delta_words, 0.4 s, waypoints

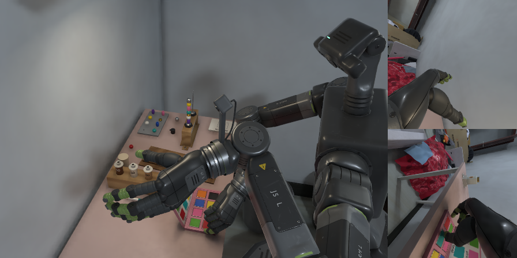R 69 800 598, -63 77 13, -20 0 -98, 24, tips 14 20 124, 15 74 125, 6 43 73, -10 40 63, -22 40 58. L -104 407 400, -93 25 27, 28 -1 96, 96, tips 15 12 123, 21 -106 124, 4 -106 125, -13 -107 122, -28 -104 102. Base. Camera 824, 2 60 80, 100 -3 0

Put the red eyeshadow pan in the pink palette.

R right 1 up 10 open 1t501500500i500500500m500500500r500500502l500500501 L right 0 tipaway 0 B500500500
